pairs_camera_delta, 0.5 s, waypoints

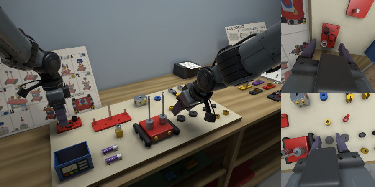R 155 59 643, -22 49 85, 89 -25 37, 50. L -290 86 632, 5 88 47, 45 40 -80, 78. Base. Camera 430, -4 -88 -47

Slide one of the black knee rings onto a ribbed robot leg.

R: position x=+2 y=+25 z=+14 rotation rx=-0.3 ry=-0.2 rz=+0.3 | L: position x=+0 y=+0 z=+0 | base forward=+0 left=+0 turn_left=+0.0
